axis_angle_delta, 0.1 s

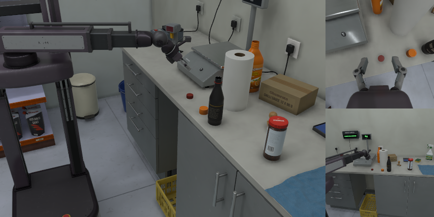R 304 725 171, 10 68 -73, 99 -15 0, 54. Camera 1602 94 781, -80 31 -51, 36 93 0

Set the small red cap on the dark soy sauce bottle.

position: 0.1 -0.1 -1.0
